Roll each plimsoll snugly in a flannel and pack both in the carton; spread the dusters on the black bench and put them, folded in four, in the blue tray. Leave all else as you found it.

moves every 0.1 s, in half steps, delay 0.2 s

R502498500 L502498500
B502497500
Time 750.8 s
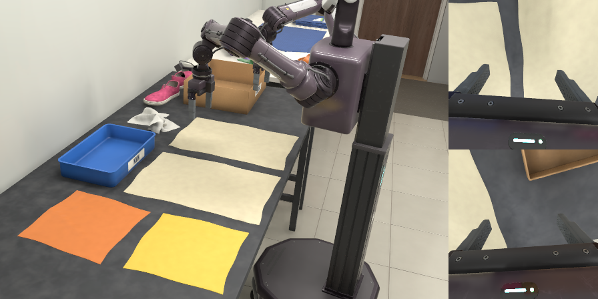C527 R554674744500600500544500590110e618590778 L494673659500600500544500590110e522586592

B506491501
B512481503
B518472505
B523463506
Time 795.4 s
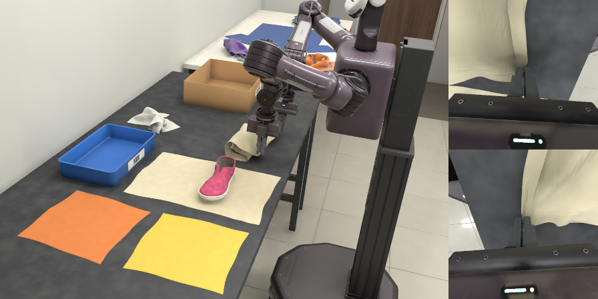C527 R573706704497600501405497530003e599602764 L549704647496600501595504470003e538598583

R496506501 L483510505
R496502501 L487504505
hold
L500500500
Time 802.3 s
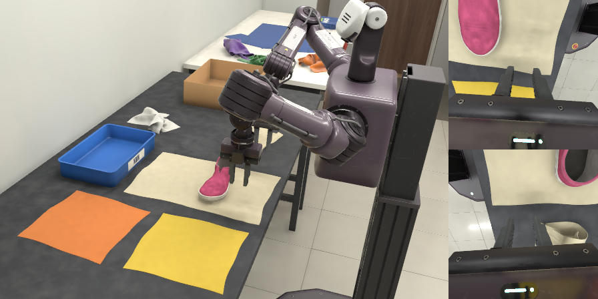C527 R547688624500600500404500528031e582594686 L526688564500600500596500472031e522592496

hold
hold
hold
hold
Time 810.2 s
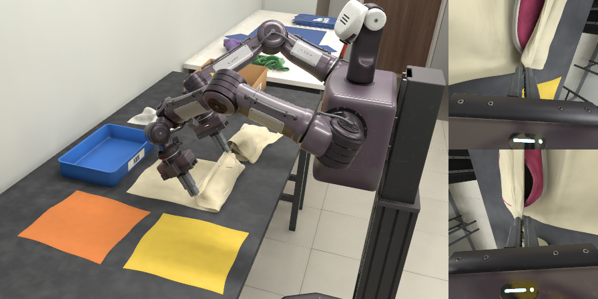C527 R518695629554582483422557525011e550599647 L495702571554582483578443475010e514608541

R470502512503500507500 L475500507504500509500e500528520
R465500511504500509503 L469500508504500509504e500534520
R460500514505500517500 L467498508505500515500e498512502
R456500517507500523503 L463494509507500523500e493490475
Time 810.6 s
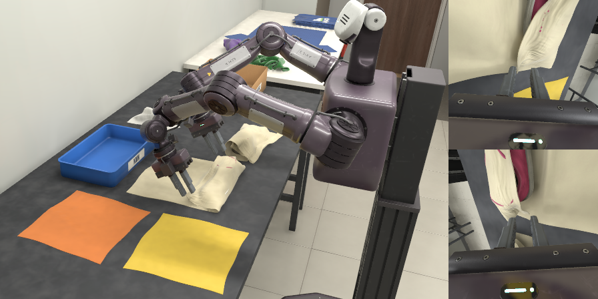C527 R512696631550585484419552526024e549600646 L489703573550585484581448474023e514610543

R452496517509500527500 L460484512508500529500e496472466
R447492518510500529500 L454478515510500531505e499470472
R441492522508500531500e501508514 L450470516510500529500
R439490524508500529504e498514513 L450466516509500527500
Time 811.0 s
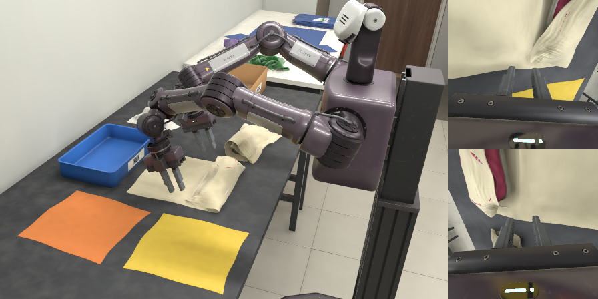C527 R502696635536593489412538528030e550599648 L480701575536593489588463472027e513608538

R451492522506500521500 L460472512507500523500
R466492513505500515500 L471478508505500515500
R485494505504500509500 L486488503503500507500
hold
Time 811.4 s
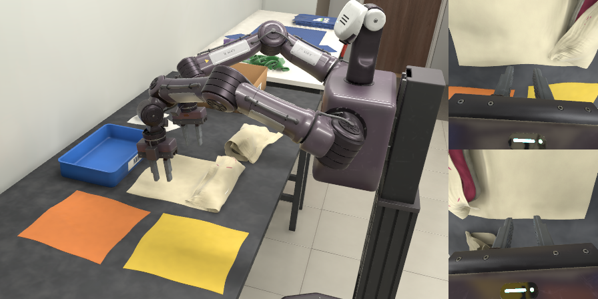C527 R489694640517598494406518530034e551600651 L469695579516598495594483470032e513602533

hold
hold
hold
R481512508501500504500e481530485 L481512506501500504500
R456524517502500508500e471552477 L456524515502500508500
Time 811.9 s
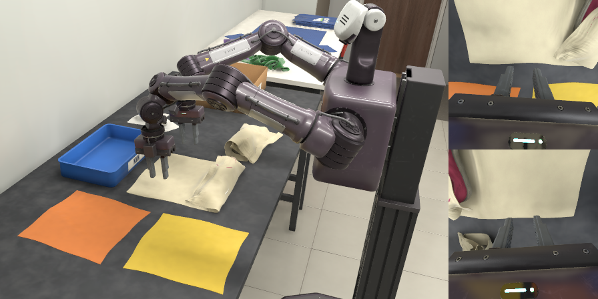C527 R487694640513599496406513530034e551600652 L467694579513599496594486470032e513602532

R443536523504500511500e468560470 L441536524504500511500
R439542524505500515500e472564469 L437540524505500515500e497566547
R449540520505500515500e479560474 L448540518505500515500e497572539
R464536515504500511500e481556477 L464538513505500513500
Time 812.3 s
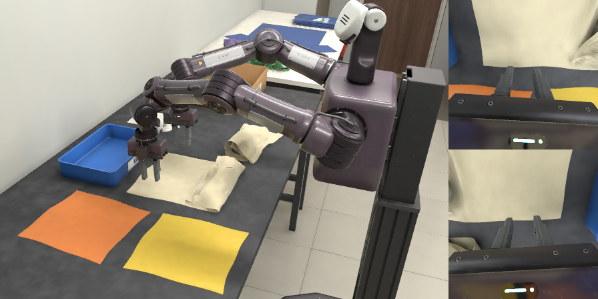C527 R478698644508600498405508530034e547608649 L459699582508600498595491470032e513608539

R477532508502500508500e486552470 L475534507
R487532507501500504500 L484532503
R494528503 L496526503
R502520500 L502518500
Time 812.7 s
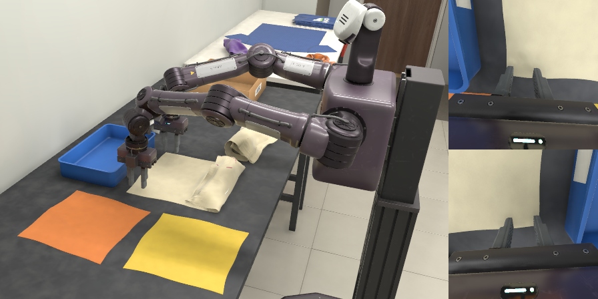C527 R469706647500600500405500530034e544619645 L449706586500600500595500470032e513619545

R506510499 L506508497
R508506498 L507506497
L506506497500500500503
L506506497500500500503
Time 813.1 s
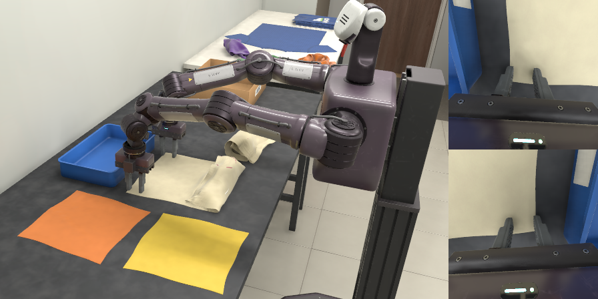C527 R467711648499600500405499530034e543623642 L447711587499600501595501470032e514624548

L506506497500500500503
hold
L507506497500500500497
R506506499500500500490 L507506497500500500490
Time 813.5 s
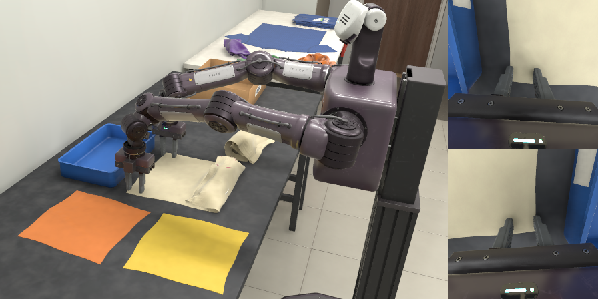C527 R467711648499600500405499530033e543623642 L447711587499600501595501470033e514624548

R508506498
L507506497
L507506497500500500497
hold
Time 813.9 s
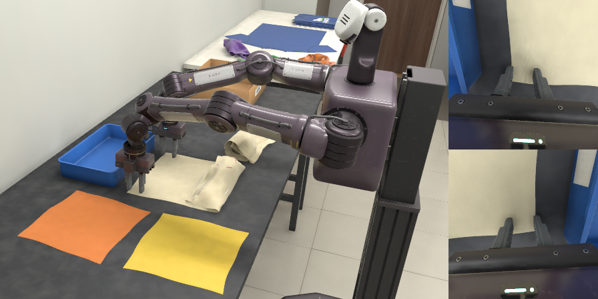C527 R467711648499600500405499530034e543623642 L447711587499600501595501470032e514624548

hold
R506506501500500500490 L506506497500500500490
R508506498 L507506497
R512506498500500500493 L511506494500500500493
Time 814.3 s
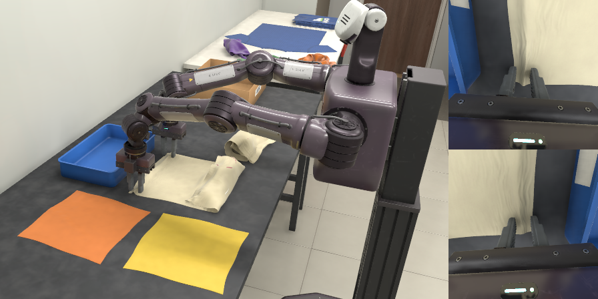C527 R467711648499600500405499530024e543623642 L448711587499600500595501470023e513624548

R516506497 L515506493
R518506497 L515506493
R520506496500500498495 L517506493
R518504497 L517504493
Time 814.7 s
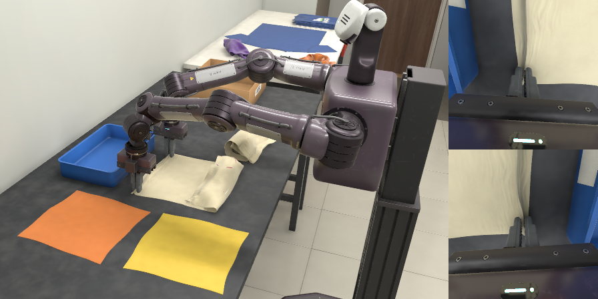C527 R468711648499600500405499530005e543621645 L449711586499600500595501470003e513622545

R514504497 L513504495e496514499
L509504496500500498495e500520508
Le500514510
hold
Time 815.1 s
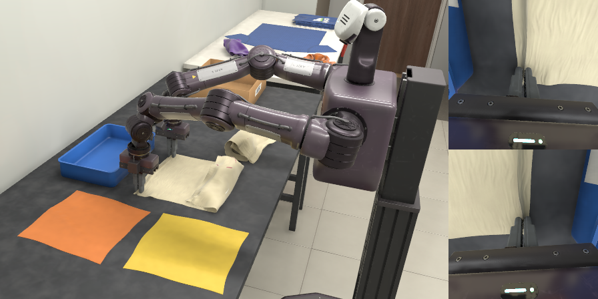C527 R470711647499600500405499530003e544620648 L450711586499600501595501470003e511621542

hold
hold
hold
R510494498500500500500 L507494497500500500500
R509482496 L507482497
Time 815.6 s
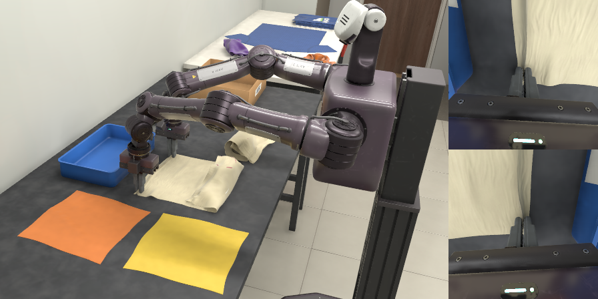C527 R470711647499600500405499530003e544620648 L451711586499600501595501470003e511621542

R509466496500500502500 L507466495500500502500
R511454496501500504500 L509454494501500504500
R517446495501500506500 L513446495502500508500
R521442494503500507500 L517444495502500508500
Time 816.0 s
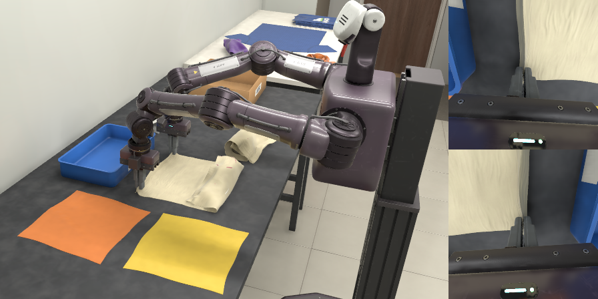C527 R471706646498600501405498530003e546616650 L451706585498600501595502470003e511618540

R523438492503502507500 L521440492503500507500
R527436491502500508500 L525438491503500507500
R535436489502500508500 L532438488503500506500
R540436486501500506500 L540438486501500506500
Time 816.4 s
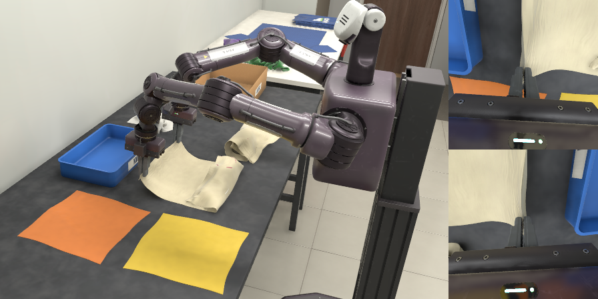C527 R475693645492600503405492530003e551607658 L454694584492600503595508470003e510609530

R544440485503500506500 L544440487502500508500e512458457
R546446485503500507500e535464524 L548446485502500508500e519452460
R552450484501500506500e540458519 L552452482503500506500e519460460
R558456483501500506500e542460516 L555456481503500506500e518470458
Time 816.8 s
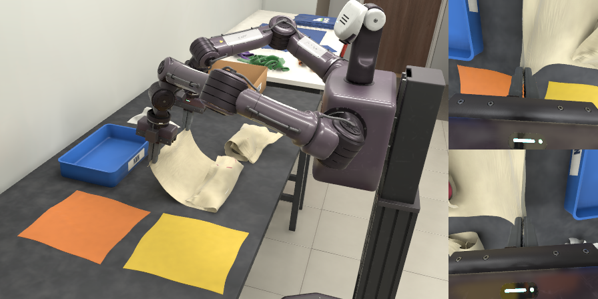C527 R482681643488599504405487530003e560599666 L461682582487599504594514470003e512599518

R559460480501500506500e541472521 L557460481501500506500e523466461
R563466478501500506500e540472519 L561466480501500506500e525466463
R567472477501500504500e541468512 L565474479e521476461
R569480477500500502500e537476511 L567480479500500502500e518486464
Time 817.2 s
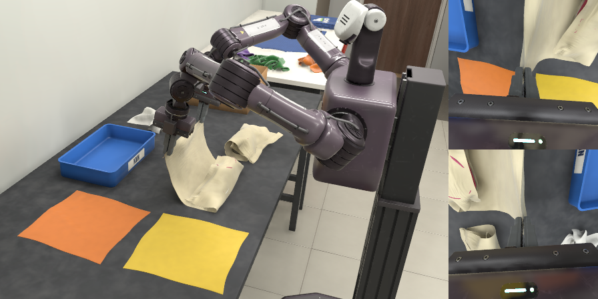C527 R496671638482598506406481530003e570590671 L475671577481598506593519470003e517590508

R569484477 L567486479e523478471
R569488477e532484508 L569490479e525476473
R567494477e531478502 L573496478500500498500e519488472
R563502478500500498500e523488504 L573502476499500496500e511498471
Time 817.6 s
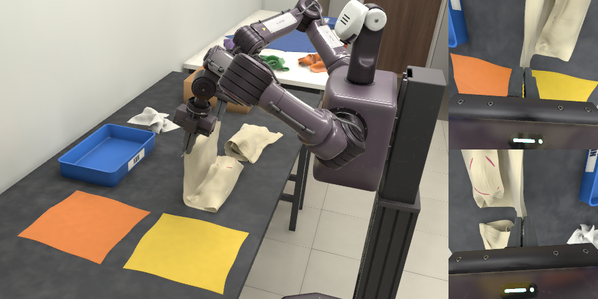C527 R511666633480598506407479530003e580585675 L489667573480598506593521470003e523585499

R559508478499500496500e514500508 L573510476499500496500e508504476
R555512481499500494500e510504508 L571518478499500496500e504506479
R552516484499500494500e505504507 L565524479499500494500e501508484
R550520482499500494500e503506507 L561526480499500494500e500508488
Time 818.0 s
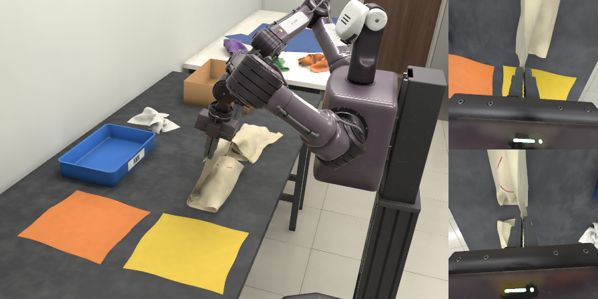C527 R523667629481598506407480530003e586582676 L503668568481598506593520470003e526583492

R546528483499500494500e497510507 L557532481497500494500
R544534483497500494500e493512505 L554540484497500493500
R538540487497500493500 L548548487498500492500
R532544488497500493500 L542550488498500492500
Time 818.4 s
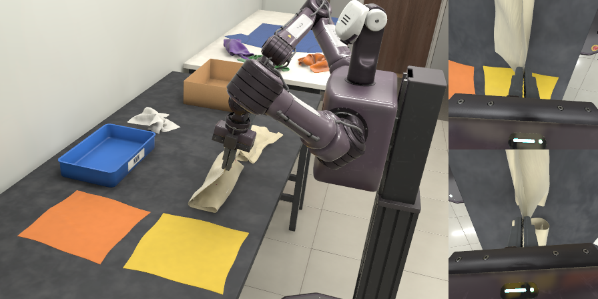C527 R533672625485599505406484530003e587583678 L517674564485599505594516470003e527585489

R527548491498500492500 L535552489498500492500
R521550492499500494500 L527552491499500494500
R517552493497500496500 L523552492499502494500e476536513
R515554495497500496500 L519552494497500494500
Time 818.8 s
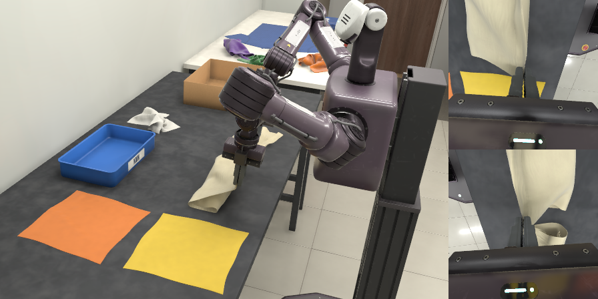C527 R541683622491600503405491530003e584587679 L526687561491600503595509470003e523589491

R509552496499500494500 L513548495497500496500
R502548500 L510544498499500496500
R496544499500500498500 L508542498
R492540500500500498500 L506538499500500498500
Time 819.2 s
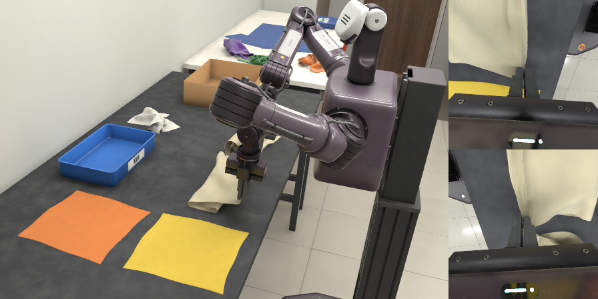C527 R543694621495600502405494530003e578592679 L529697560495600501595506470003e518596494

R490534502 L504530499
R489530504 L502524500
R486526503498500500500 L502520500
R484522503 L500514500
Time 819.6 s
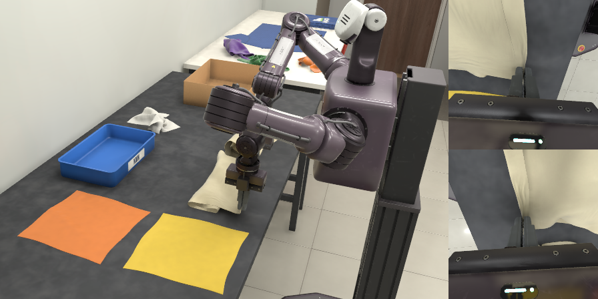C527 R541704622497600502405496530003e572597678 L530706560496600501595504470003e514601497

R487516505 L498508500
R491508504 L498504500
R496502501
hold
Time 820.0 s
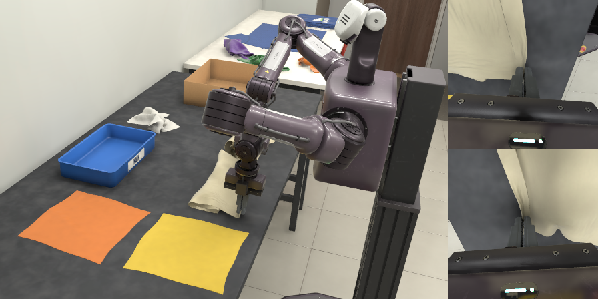C527 R537708623496600501405496530003e570601678 L530709560496600501595504470003e513603498

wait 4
R500498498
hold
hold
hold
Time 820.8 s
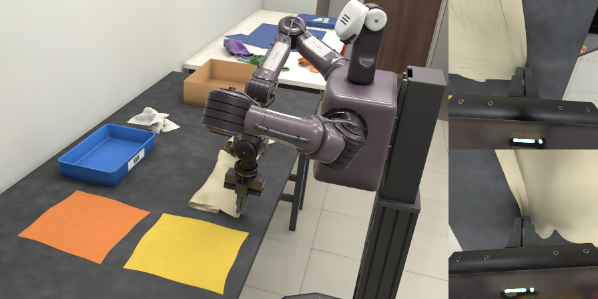C527 R536708623496600501405496530003e570601678 L530709560496600501595504470003e513604498

R506500499
R510500498 L504500499
R511502496 L506500499
R511502496 L506500499e501494504
R513502495 L506500497
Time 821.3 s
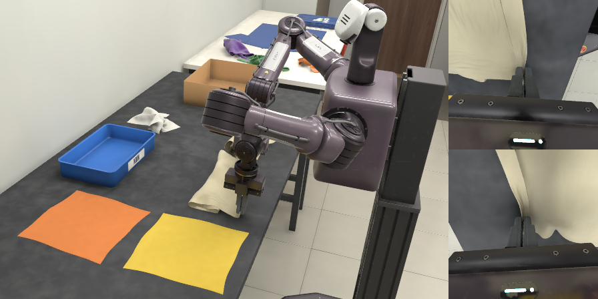C527 R537708622496600501405496530003e570601678 L530709560496600501595504470003e513604498

R513502495 L506500497
R511502496 L506500499
R508502498500500500516 L504500499500500500516
R506502499500500498500 L504500499500500498500
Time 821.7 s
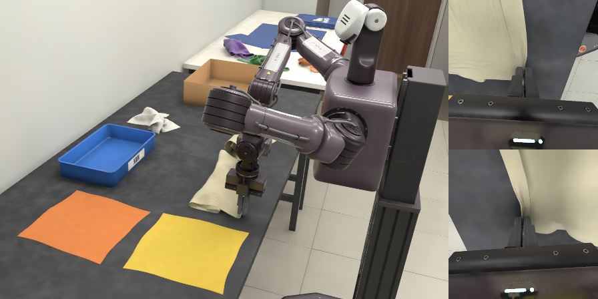C527 R539709622496600501405496530003e570601678 L530710560496600501595504470003e513603499

R504504499499500496500 L504502499499500496500
hold
hold
hold
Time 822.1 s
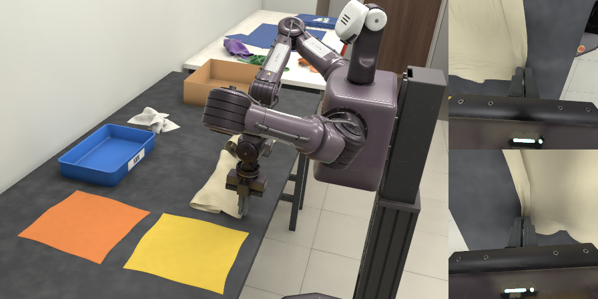C527 R540710621497600501405497530003e569602678 L531710560498600501595502470005e513603499

hold
hold
hold
R511498496 L511500496
R523500493500500498500 L523500493
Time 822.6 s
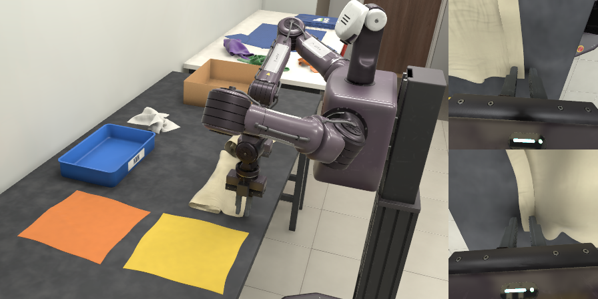C527 R540710621498600501405498530019e569602678 L531710560498600501595502470019e513603499

R531500492 L531500490500500498500
R533500490 L531500490
R529500492500500498500e500496498 L523500493500500498500
R524496495500500498506 L516496497500500498506
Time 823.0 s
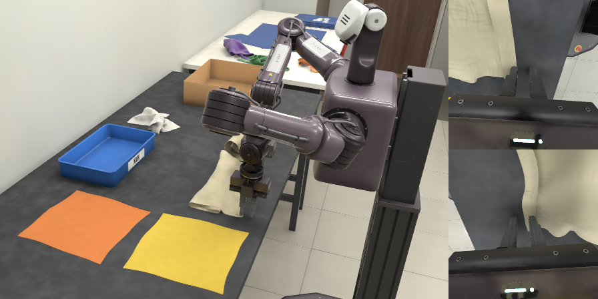C527 R544710620499600500405499530019e570602678 L535710558499600501595501470019e513604499

R518482501500500498500 L508482500497500496500
R515464505500500498514 L501464504497500496514
R514452511 L498450509499500496500
R512446520500500498514 L494446511499500496528e516468489
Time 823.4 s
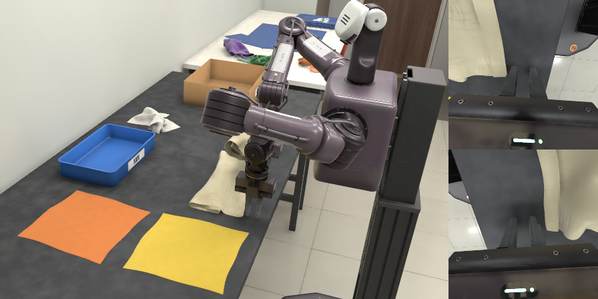C527 R549709619500600500405500530019e571601679 L538709558501600500595499470019e513603499

R505448536 L485448525
R496452552500500500515 L475452541500500502515
R485456570 L468456555
R479458581500500502515e573500529 L464458566500500502515
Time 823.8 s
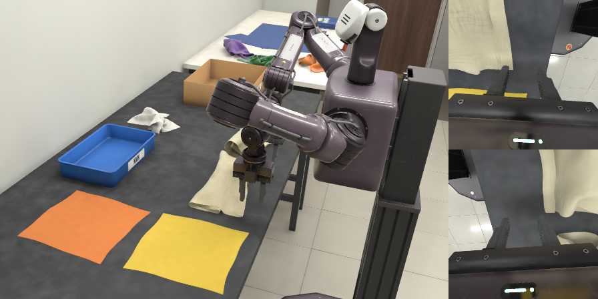C527 R551698624501600500405501530046e581596684 L536698561503600499595497470047e516597497

R476464588 L461464571501500504500
R476472588502500502512 L461472571501500504512
R477484582 L464484566e499490559
R478492576502500500510 L469492561502500502510e501494557
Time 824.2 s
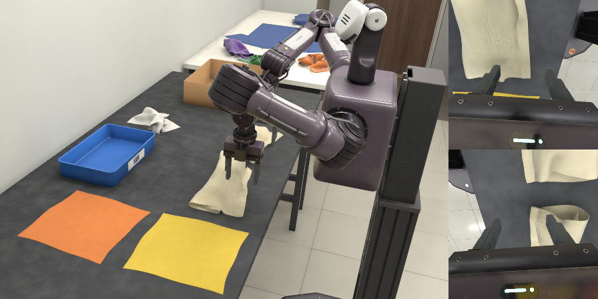C527 R547689641500600499405500530075e598597691 L528689575501600500595499470074e516592507

R479496571 L472498556
R481498569502500500510 L474500556500500500510
R481500569 L474500556500500500500
R482502567500500502504e506502501 L478500553500500502505
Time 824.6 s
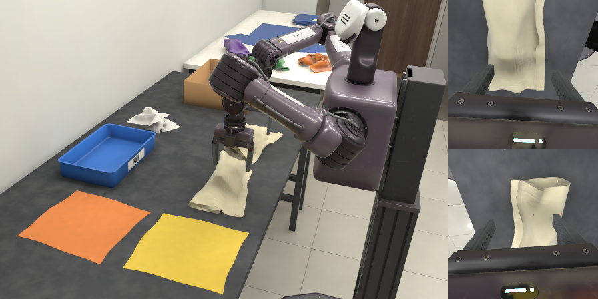C527 R542687659500600500405500530096e605601694 L521687589500600500595500470095e516591519

R484500552e500498498 L483502540
R490498532 L488500525
R496498513502500500500 L494500511502500500500
hold
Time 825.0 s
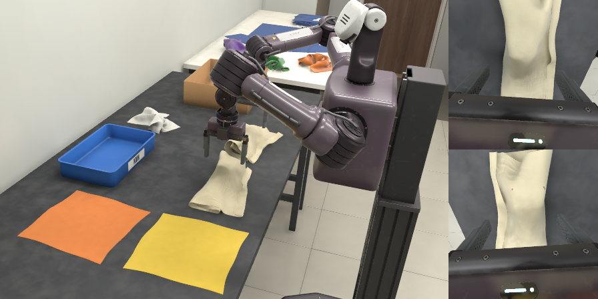C527 R538687674500600499405500530110e607602694 L516687601500600499595500470110e517592531

hold
R502498498
hold
hold
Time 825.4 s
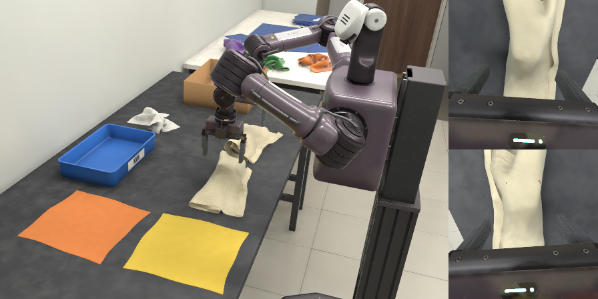C527 R537687676500600500405500530110e607602694 L515687603500600500595500470110e517592532

R499516496 L506516497
R499534496 L509534496
R497548496 L509548496
R499552496 L506552497e492522514
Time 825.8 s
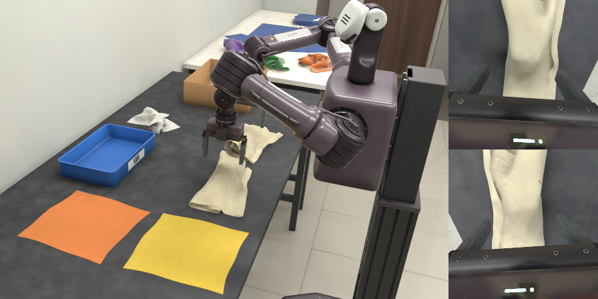C527 R537690675500600500405500530110e606602694 L516690603500600500595500470110e517593532

R502552498 L504552497e493524516
R502546498e487530507 L504548497
R502542498e489536508 L502544498
R502538498e489532506 L502538498
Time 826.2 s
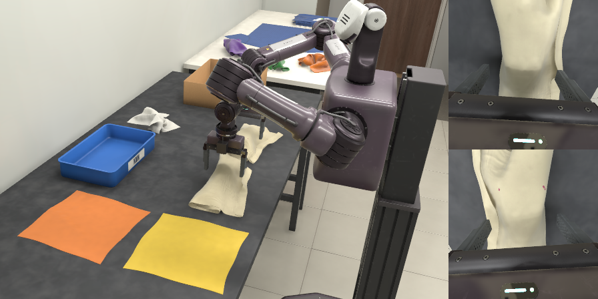C527 R537701675500600500405500530110e603605695 L516701603500600500595500470110e515598535

R500526498 L502526498
R502516498 L502516498
L502506498
hold
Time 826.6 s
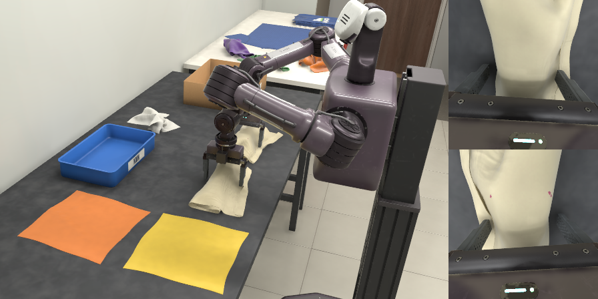C527 R536709675500600500405500530110e602612696 L516709603500600500595500470110e514603537

hold
R502498498500500500485 L500498498500500500485
hold
hold
hold
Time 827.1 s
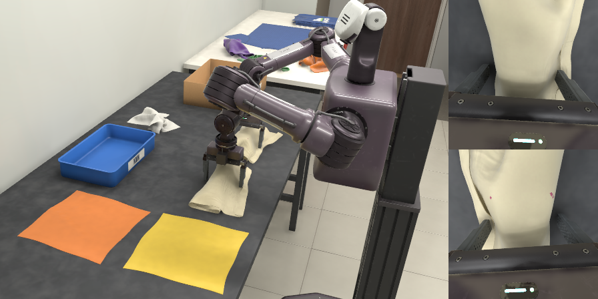C527 R536709675500600500405500530110e602612696 L516709603500600500595500470110e513604537

hold
hold
R502498498500500500485 L502500498500500500485
hold
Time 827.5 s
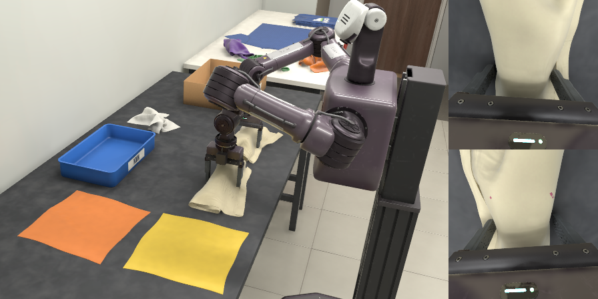C527 R536709675500600500405500530095e602612696 L516709603500600500595500470095e513604537

hold
L502498498
R502498498500500500490 L502498498500500500490
R502498498500500500490 L502498498500500500490
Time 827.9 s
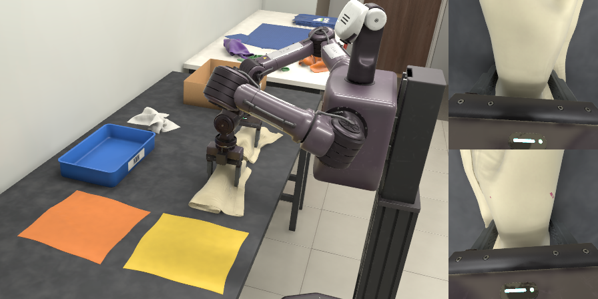C527 R536709675500600500405500530080e601612696 L516710603500600500595500470080e513604537

R500498498500500500490 L502498498500500502490
R500498498500500500490 L502498498502500502490
R502498498502500502490 L502498498502500500490
R502498498502500502490 L502498498500500500490
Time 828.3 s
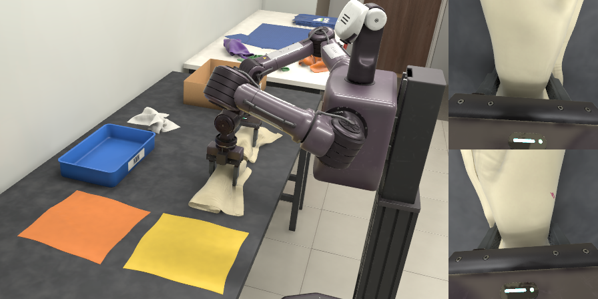C527 R536709675500600500405500530065e601612696 L516709603500600500595500470067e513604537

R502498500500500500490 L502498498500500500490
hold
hold
hold
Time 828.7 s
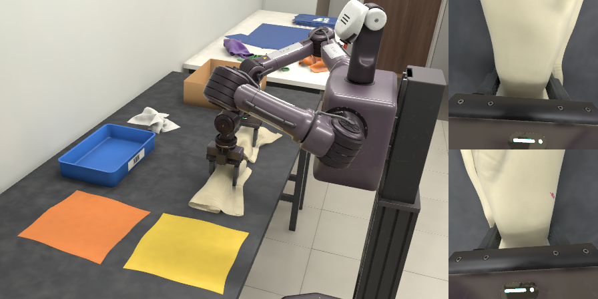C527 R536709675500600500405500530065e601612696 L516709603500600500595500470067e513604537

hold
R502490498 L502492498
R502482498 L502482498
R502472498 L502472498
R502464498 L502464498
R502456498 L502458498
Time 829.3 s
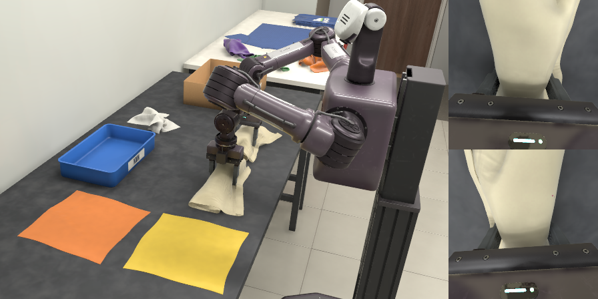C527 R536708675500600500405500530065e602612697 L516708603500600500595500470067e513603536

R502454498 L502454498
R502452498 L502452498
R502450498 L499450496
R500444498 L500446498e513470495
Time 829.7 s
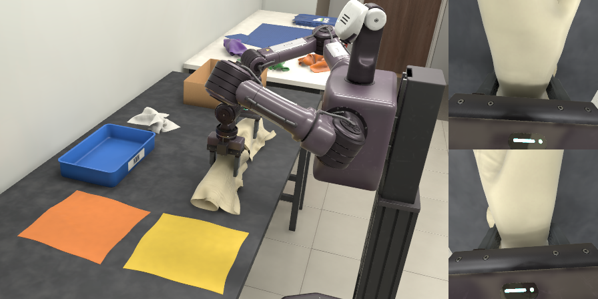C527 R536699675500600500405500530065e604610696 L517699603500600501595500470067e515599534

R500440498 L499444496e516468497
R500438500e500470490 L497438496e515470495
R500434500e501456485 L495434497e515472493
R498430500e500444480 L493430495e517470495
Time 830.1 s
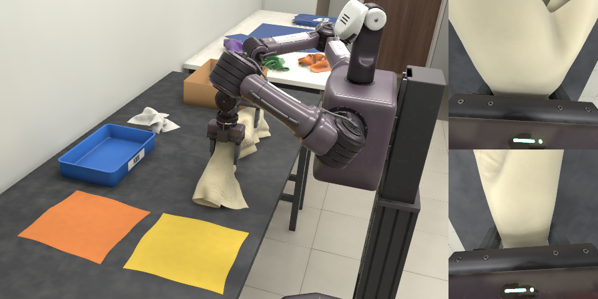C527 R536688675500600500405500530065e606607696 L516688603500600500595500470067e517592531

R498426500e501438475 L491426496e522466496
R498422502e502436469 L491424496e534452497
R498422502e502438467 L493424495e538450499
R500436500e500450469 L495436495e531464502
